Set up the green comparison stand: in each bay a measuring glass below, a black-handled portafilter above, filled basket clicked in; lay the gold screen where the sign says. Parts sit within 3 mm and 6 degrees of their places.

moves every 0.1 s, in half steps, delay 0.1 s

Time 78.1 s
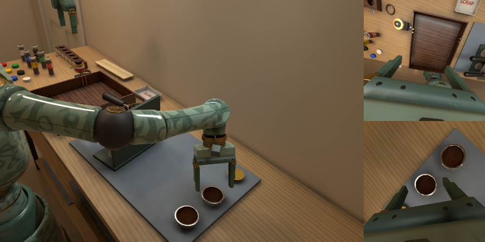C535 R528658392506593463401500484090e465593375 L386593546500600500564500423110e315550553

R497526499
R498532501
R498528501
R500518500
R500508500
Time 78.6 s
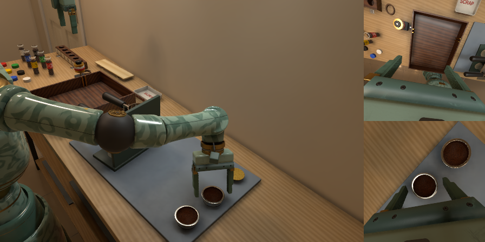C535 R527665392506593463401500484090e465596376 L386593546500600500564500423110e315550553

R498504501
hold
hold
hold
R500498500500500500465
hold
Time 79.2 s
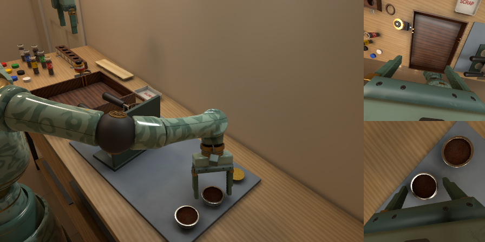C535 R527666392506593463401500484090e465597377 L386593546500600500564500423110e315550553

hold
hold
R499492498
R499480498
R500462500
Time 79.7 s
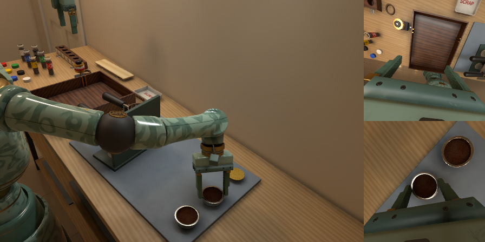C535 R527666392506593463401500484068e465597377 L386593546500600500564500423110e315550553

R500444500
R500436500
R499438498
R499454498
R499474498
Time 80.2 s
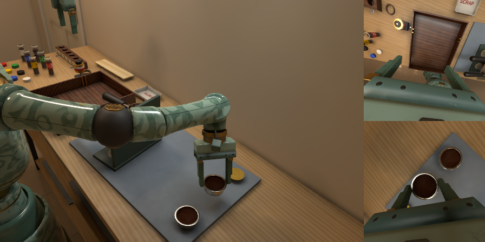C535 R528652392506593463401500483068e465590374 L386593546500600500564500423110e315550553

R498488501
hold
hold
hold
R487490507500494500500
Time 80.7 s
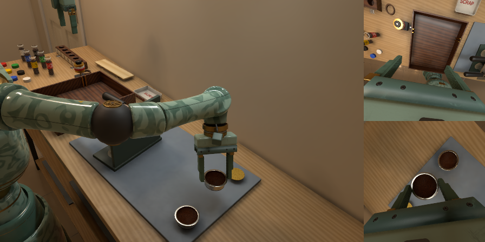C535 R527649392506593463401500484068e464589374 L386593546500600500564500423110e315550553

R474478516499488498500
R451460530499480498500
R432448543500474500500
R422442549501470502500
R420444549501470502500
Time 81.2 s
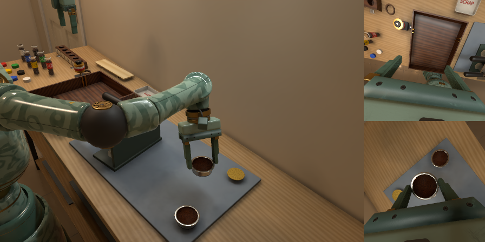C535 R516640399513592464406501467068e462585367 L386593546500600500564500423110e315550553

R418444550501472502500
R418444550501474502500
R416444551499476503500
R417444553499476503500e497462510
R417444553501478502500e498454518
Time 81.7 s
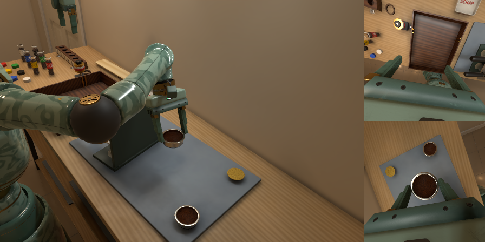C535 R494626413521593469417500445068e460579362 L386593546500600500564500423110e315550553

R417444553500480500500e497446522
R417448553498482501500e500452530
R414450556501482502500e501456540
R411460555501484502500
R409472555501486502500
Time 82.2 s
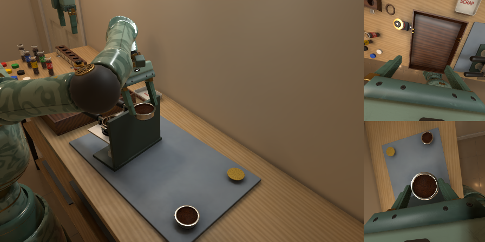C535 R472613427527593473428501430068e459566369 L386593546500600500564500423110e315550553

R408488558501488502500
R406502558501490504500
R409520555501492504500
R417538548501494502500
R430558542501496502500
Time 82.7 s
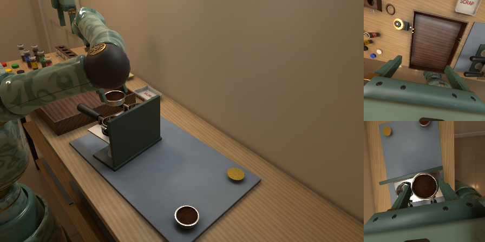C535 R449613441529592475435500424068e462563387 L386593546500600500564500423110e315549553

R446566534501496504500
R467556520
R484540508
R492524503
R496510501
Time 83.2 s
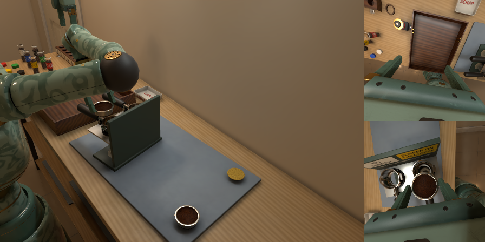C535 R440626447529593476437500423068e464572401 L386593546500600500564500423110e315549553

hold
R500500500
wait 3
R506498494
R512500487
R522500479
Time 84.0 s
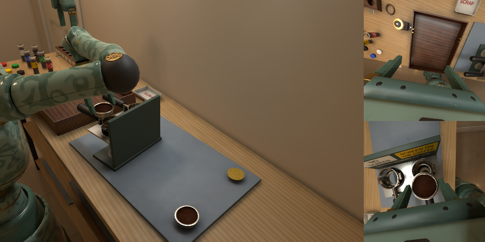C535 R440627447529593476437500423068e465573401 L386593546500600500564500423110e315549553

R531500474
R531502474
R526506478499500498500
R517514488
R505524496
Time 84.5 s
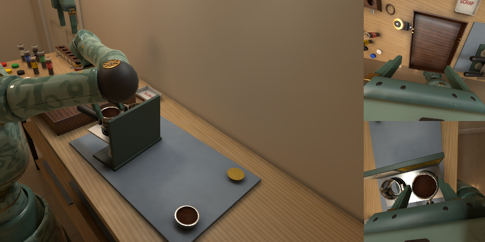C535 R447628441529593476437500423068e465573391 L386593546500600500564500423110e315550553

R499526498
R497524499
R500516500
R500508500500500500511
hold
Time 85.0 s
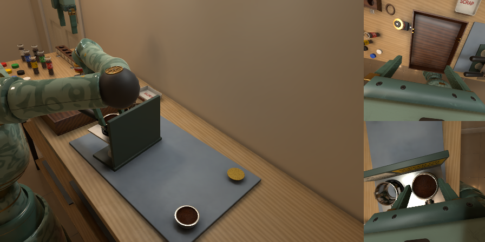C535 R448634440529593476437500422068e466577391 L386593546500600500564500423110e315550553

hold
R497500499
R499498498
R504486494
R508476493
R506482494
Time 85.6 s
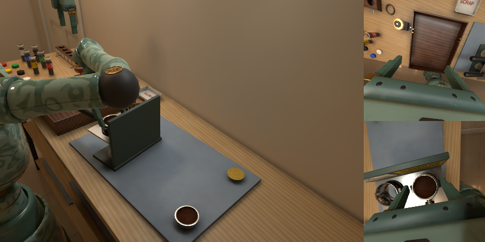C535 R449633440529593476437500423079e466576390 L386593546500600500564500423110e315550553

hold
hold
R500500500500500500476
hold
hold
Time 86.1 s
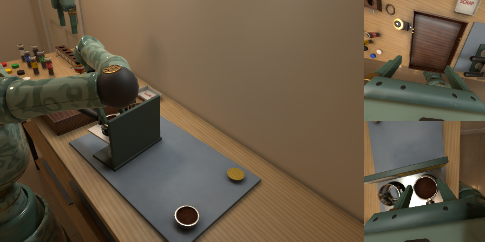C535 R449631439529593476437500423055e465575389 L386593546500600500564500423110e315550553

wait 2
R497506499
R497512499
R500512500
R500506500
R500506500
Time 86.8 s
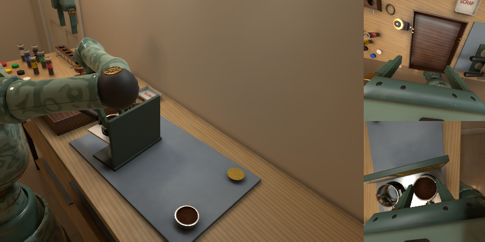C535 R449633439529593476437500423055e466576389 L386593546500600500564500423110e315549553

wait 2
R500514500
R500522500
R500530500
R502534499
R503500501500500500500
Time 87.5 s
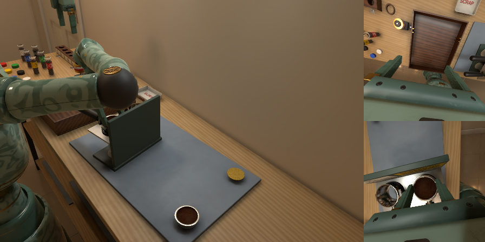C535 R449633439529592476437500423055e466576390 L386593546500600500564500423110e315549553

hold
hold
R497502499
hold
hold
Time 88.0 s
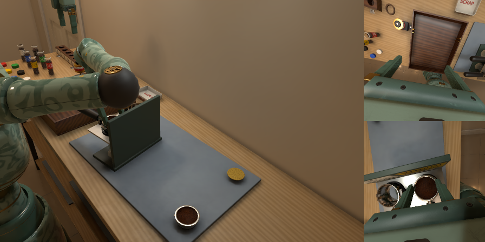C535 R449633440530592476437500423055e466576390 L386593546500600500564500423110e315550553

R499508498
R499516496
R499522496
R499530496499500503500
R498536494
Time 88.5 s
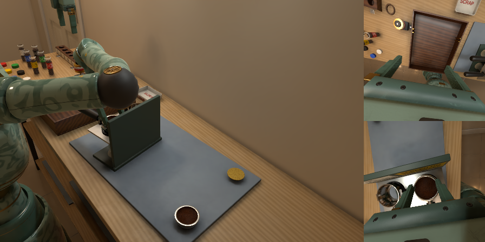C535 R449633440530592476436501423055e466576390 L386593546500600500564500423110e315549553

R502500499500500500500
R503500501
hold
hold
hold
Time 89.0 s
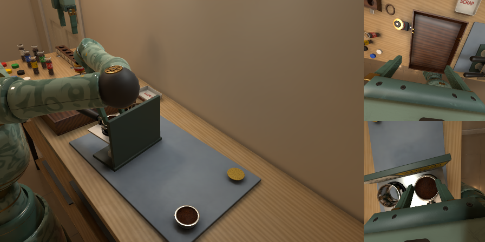C535 R450633440530592476436501423055e466576390 L386593546500600500564500423110e315550553

R499494498501500502500
R499482496501500502534
R496454495501500502500
R497432492
R517428475500502500500
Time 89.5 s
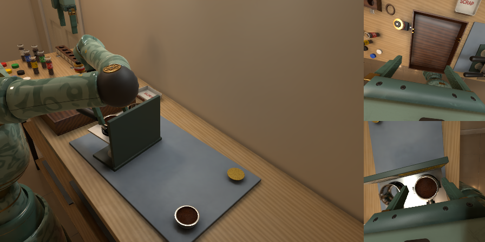C535 R449629440529593476436500423089e465574389 L386593546500600500564500423110e315549553

R539440454500504500500
R557464438500506500500
R562488429500506500500
R565512426499506498500
R567528426497506499500
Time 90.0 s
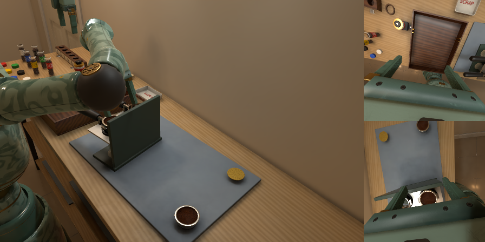C535 R459617428527593476434500425089e461568371 L386593546500600500564500423110e315549553

R565542426497506499500
R565548426499506498500
R563552427499506498500
R563552427497506499500
R565552426497506499500
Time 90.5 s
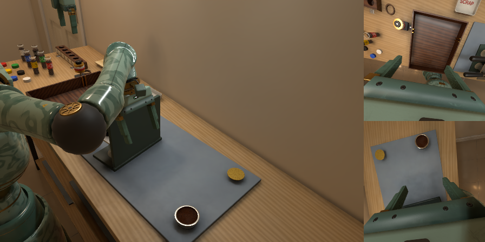C535 R476628409526593475430500429089e454579352 L386593546500600500564500423110e315549553

R563552427499506498500
R563552427499506496500
R563552427499506496500
R565554426499506498500
R563554427497506499500
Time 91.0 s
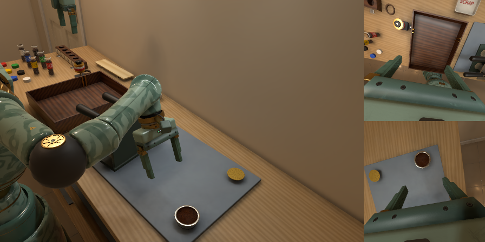C535 R493641390525593473426500433089e447588341 L386593546500600500564500423110e315549553

R560552430497506499500
R555550438499504498500
R539544459
R518538479
R506524494
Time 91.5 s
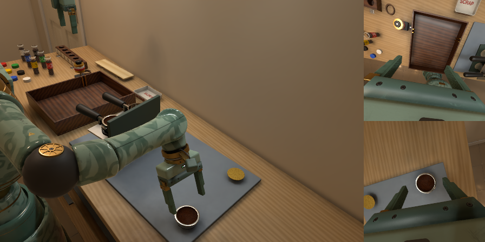C535 R507655374523593472423500436089e445590339 L386593546500600500564500423110e315550553

R501512497
R500504500500502500500
hold
R500498500500500500500
hold
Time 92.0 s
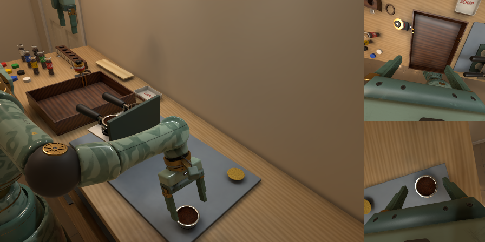C535 R508658373523593471422500437089e446590340 L386593546500600500564500423110e315549553

hold
R498500501
hold
R497508503
R495518504
R495532504
R495540504
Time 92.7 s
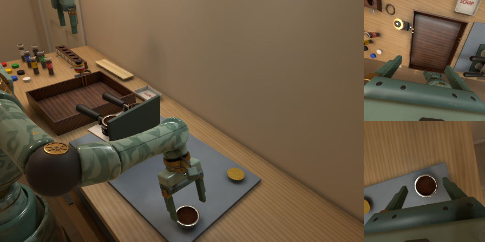C535 R508660373524593471423500437089e446590340 L386593546500600500564500423110e315549553

R497534503
R498522501
R499512498
hold
R500500500
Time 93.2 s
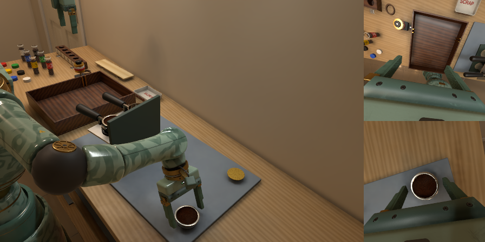C535 R507668374524593471423500437089e448591342 L386593546500600500564500423110e315549553

R500500500500500500465
hold
hold
hold
R498496501
R498486501
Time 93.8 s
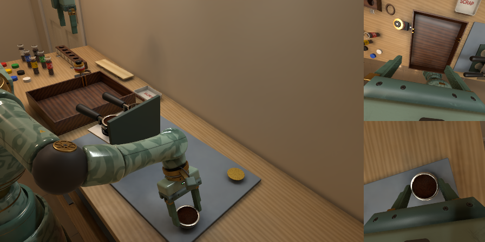C535 R507668374523593471423500437068e448591342 L386593546500600500564500423110e315549553

R500472500
R499454498
R499438498
R499436498
R500446500
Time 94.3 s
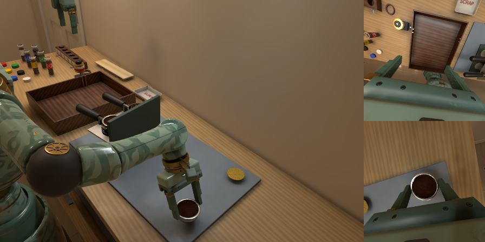C535 R507659374524593471423500436068e446591340 L386593546500600500564500423110e315549553

R500464500
R499482498
hold
hold
hold
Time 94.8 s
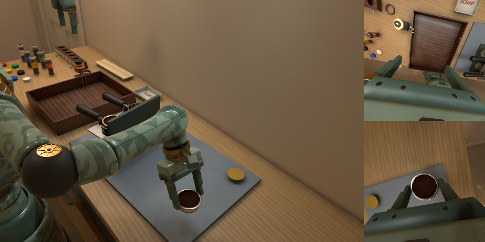C535 R507651374524593471423500437068e445590339 L386593546500600500564500423110e315549553

hold
hold
R498500501
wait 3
R493490515
R482478532500498500500
R470462555500496500500
R461450575500496500500
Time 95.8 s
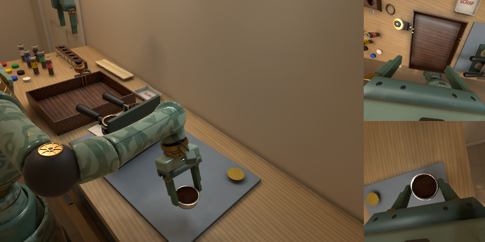C535 R506649377524593471423500436068e446590340 L386593546500600500564500423110e315549553

R456444585500496500500e528476531
R454442586501496502500e530470536
R454442586501494502500e532466542
R453442589e534464549
R453442589500494500500e531460557
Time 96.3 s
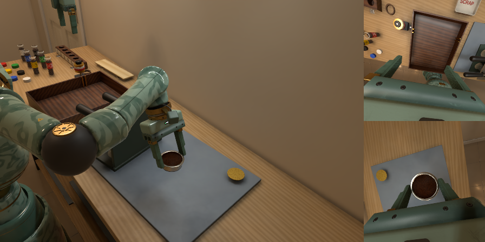C535 R494634398525593472426500433068e452583348 L386593546500600500564500423110e315549553

R453442589501494502500e527454560
R455440588503494501500
R455442588
R451446591500496500500
R450452592500494500500
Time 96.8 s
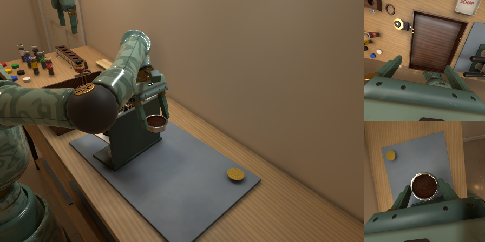C535 R483619421526593474429500429068e459572365 L386593546500600500564500423110e315549553

R448462593503492501500e507454587
R448474594503494501500
R447488597501494502500
R449504596501494502500
R450522592503494501500
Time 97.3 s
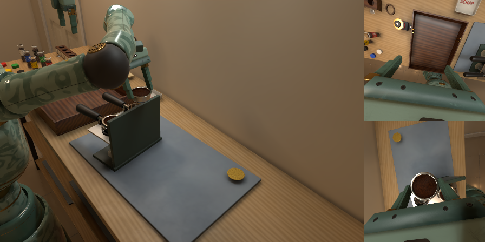C535 R470610446528593475433500426068e462562389 L386593546500600500564500423110e315549553

R453538584502494499500
R461556571
R469566557503496501500
R482558534
R492542513
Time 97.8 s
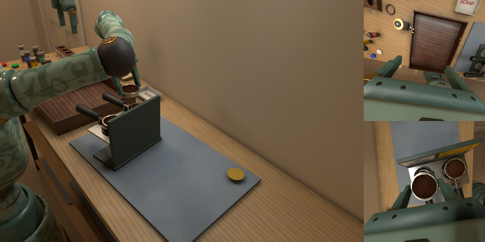C535 R459621467529593476436500423068e462568411 L386593546500600500564500423110e315549553

R499524503
R500512500
hold
hold
hold
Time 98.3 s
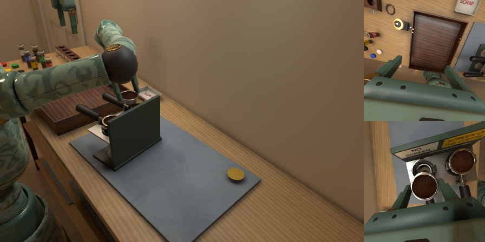C535 R458628469529593477437500423068e462572413 L386593546500600500564500423110e315549553

hold
hold
R499498498
R499496498
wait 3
R506500494
R512500487
R522498479
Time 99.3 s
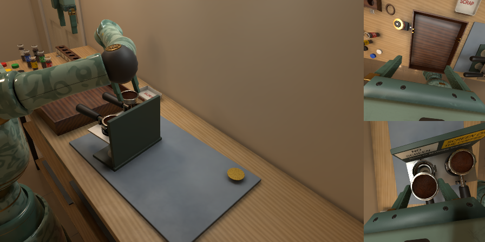C535 R458627468529593477437500423068e462572413 L386593546500600500564500423110e315549553

R529498475
R531500474
R526506478499500498500
R514514486
R502522495
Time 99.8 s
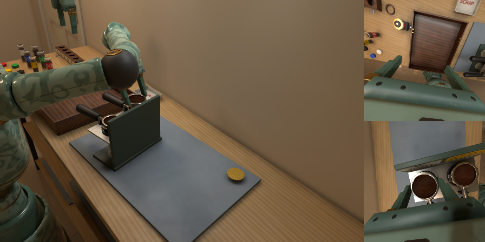C535 R465628462529593477437500423068e464572406 L386593546500600500564500423110e315549553

R499524498
R500524500
R500518500
R499510498500500500511
hold
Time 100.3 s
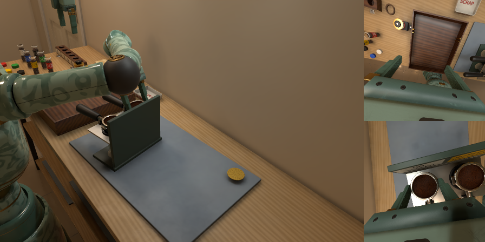C535 R466634462529593476437500423068e465576406 L386593546500600500564500423110e315549553

hold
hold
R500496500
R503484497
R506474492
R504480492
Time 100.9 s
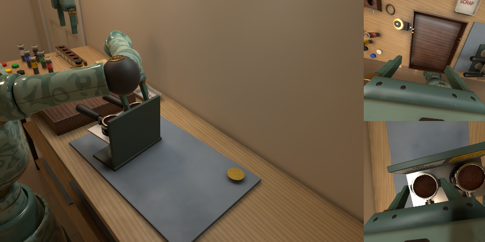C535 R466633462529593476437500423079e465576405 L386593546500600500564500423110e315549553

hold
hold
R500500500500500500476
hold
hold
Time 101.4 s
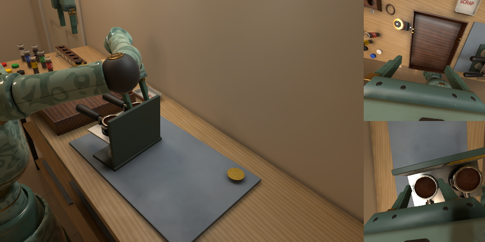C535 R467631461529593477437500423056e465574404 L386593546500600500564500423110e315549553

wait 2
R500506500
R500512500
R499512498
R497508499
hold
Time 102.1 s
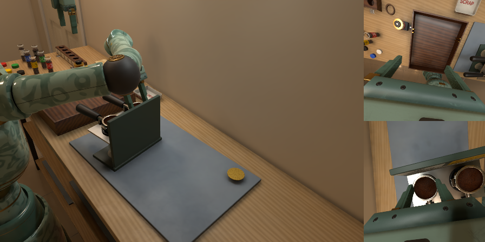C535 R467633461529593476437500423055e465575404 L386593546500600500564500423110e315549553

hold
hold
R499504498
R499506498
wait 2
R499512498
R499518498
R499524498
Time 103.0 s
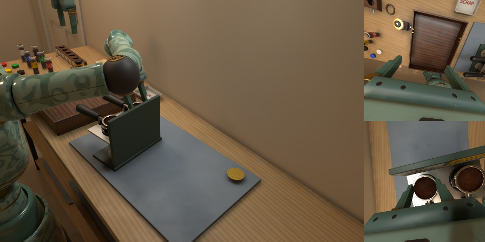C535 R467633461529593477437500423055e465575404 L386593546500600500564500423110e315549553

R499530498
R499534498
R499538498
R499540498
R503502501500500500500
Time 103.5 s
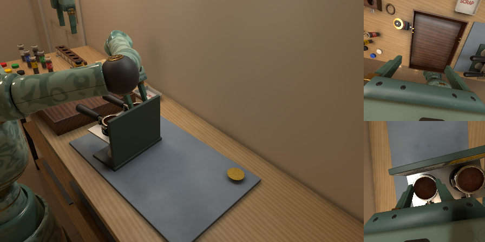C535 R467633461529592476437500423055e465576405 L386593546500600500564500423110e315549553

hold
hold
hold
L499500498
R500504500
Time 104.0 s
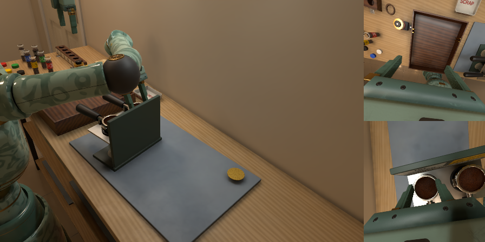C535 R467633461530592476437500423055e465575405 L386593546500600500564500423110e315549553

R499510498 L500500500
R497518497501500502500
R497524497
R496532495
R496540495
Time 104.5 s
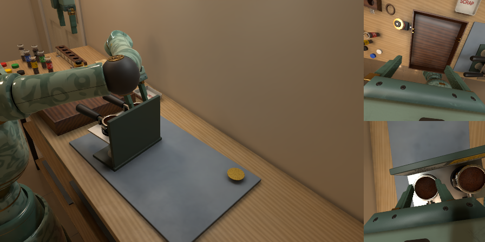C535 R467633461530593477436501423055e465576405 L386593546500600500564500423110e315549553

R494546496
R503502501500500500500
hold
hold
hold
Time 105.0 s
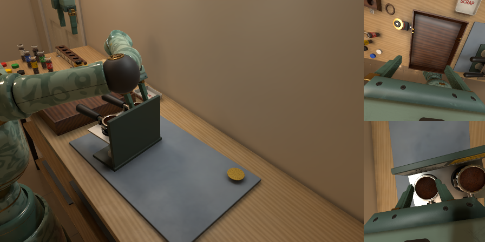C535 R468633462531592476436501423056e465575405 L386593546500600500564500423110e315550553

hold
hold
R497494497501500502500
R494482494501500502521
R492452496501498502500
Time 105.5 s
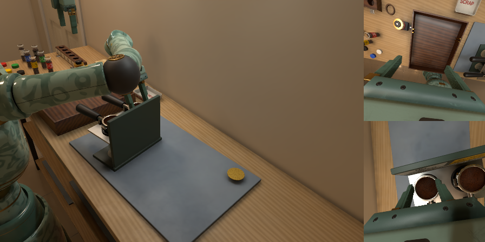C535 R468633461530592476436501423055e465575405 L386593546500600500564500423110e315549553

R497428499500494500500
R528426488497486497500
R558440471496480495500
R580464457495474493500
R591486451495472491500
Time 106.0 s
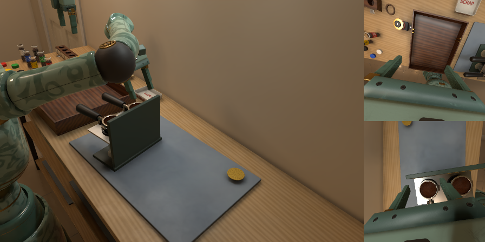C535 R473618458533592478444500417076e463565400 L386593546500600500564500423110e315549553

R594510452495474491500
R592528453494474489500
R592544453496476489500
R591552451496478489500
R589554452497480491500
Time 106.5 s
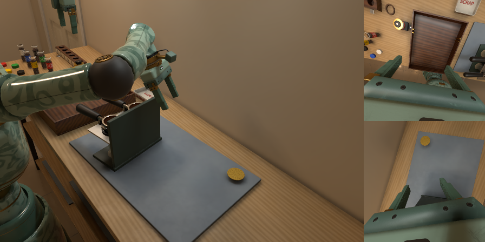C535 R497621446544588484466500406076e464569384 L386593546500600500564500423110e315549553

R590554454499482490500
R588554454499484490500
R588556454498486488500
R586556455498488488500
R585556453499488490500
